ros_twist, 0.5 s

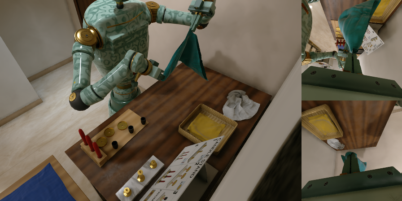R 446 -96 322, 15 69 -71, -99 6 -15, 1. L 460 104 493, 7 -70 -71, 99 -5 14, 2. Base. Camera 897 -651 897, -48 50 -72, 74 67 -2

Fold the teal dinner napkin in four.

right_twist: {linear: {x: -0.001, y: -0.015, z: -0.016}, angular: {x: 0.00, y: 0.00, z: 0.00}}
right_gripper: {position: 0.000}
left_twist: {linear: {x: 0.000, y: 0.000, z: 0.000}, angular: {x: 0.00, y: 0.00, z: 0.00}}
left_gripper: {position: 0.005}
cmd_vel: {linear: {x: 0.000, y: 0.000}, angular: {z: 0.000}}
